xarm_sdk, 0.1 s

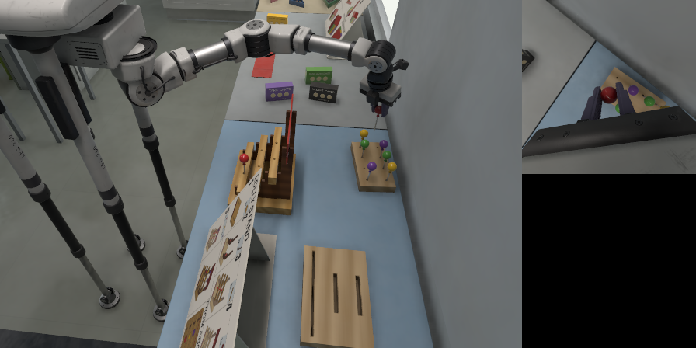R 926 175 178, 21 28 -94, 81 -59 1, 25. Base. Camera 733 -815 856, -13 69 -71, 98 18 -1
arm.set_servo_cartesian([926.2, 175.4, 178.5, 179.3, -20.5, 54.3])
arm.set_gripper_position(197)
base.move(0.0, 0.0, 0.0)

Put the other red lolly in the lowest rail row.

arm.set_servo_cartesian([878.5, 172.6, 207.2, 179.6, -19.8, 56.8])
arm.set_gripper_position(0)
base.move(0.0, -0.1, 0.0)
